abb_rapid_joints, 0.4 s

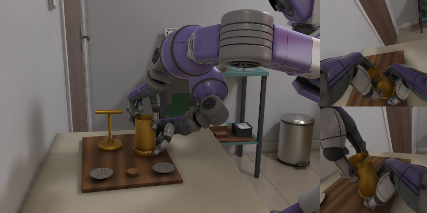R joints 124 1 -119 104 -155 87 5, 545 121 28, 55 55 -63, 71 -71 -1, 44, tips 15 6 125, 15 86 125, 6 45 63, -10 43 56. L joints 149 49 -120 111 80 -42 36, 552 127 106, 0 0 -100, -84 54 0, 51, tips 15 -12 125, 24 -79 126, 6 -79 125, -10 -42 57. Torso joints 309. Camera 322 1101 438, 18 -95 -27, -98 -19 0
T_ROB_R: MoveAbsJ [123.6,0.6,-118.8,104.0,-154.6,87.4,5.3], vmax, fine, tool0;
T_ROB_R: g_MoveTo 43.7;
T_ROB_R: Set_thumb [14.8,6.5,124.6];
T_ROB_R: Set_index [14.8,85.5,125.2];
T_ROB_R: Set_middle [6.1,44.9,62.7];
T_ROB_R: Set_ring [-10.1,42.9,55.6];
T_ROB_L: MoveAbsJ [148.6,49.1,-120.1,111.3,80.0,-41.9,35.7], vmax, fine, tool0;
T_ROB_L: g_MoveTo 51.5;
T_ROB_L: Set_thumb [15.3,-12.3,124.5];
T_ROB_L: Set_index [23.8,-78.8,125.5];
T_ROB_L: Set_middle [5.9,-78.7,125.3];
T_ROB_L: Set_ring [-9.9,-41.6,57.4];
Set_torso [308.8];

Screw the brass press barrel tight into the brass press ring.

T_ROB_R: MoveAbsJ [123.5,0.7,-118.6,103.9,-154.7,87.3,5.0], vmax, fine, tool0;
T_ROB_R: g_MoveTo 28.8;
T_ROB_R: Set_thumb [15.1,36.5,120.6];
T_ROB_R: Set_index [17.6,54.5,120.2];
T_ROB_R: Set_middle [6.1,44.9,62.6];
T_ROB_R: Set_ring [-10.1,43.0,55.5];
T_ROB_L: MoveAbsJ [131.3,50.1,-98.7,96.1,111.8,-52.8,-29.5], vmax, fine, tool0;
T_ROB_L: g_MoveTo 37.0;
T_ROB_L: Set_thumb [17.3,-42.4,118.4];
T_ROB_L: Set_index [22.1,-63.4,123.2];
T_ROB_L: Set_middle [6.1,-64.3,122.0];
T_ROB_L: Set_ring [-9.9,-42.2,56.1];
